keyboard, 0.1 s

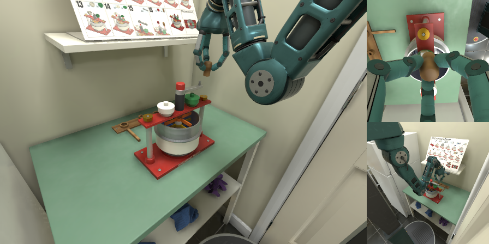R 87 134 559, 0 100 0, 16 0 -99, 19, tips 0 -15 151, 16 9 152, -17 10 152. Base. Camera 1237, 3 53 84, 100 -6 0

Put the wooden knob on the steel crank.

> a6 s2 q1 x1
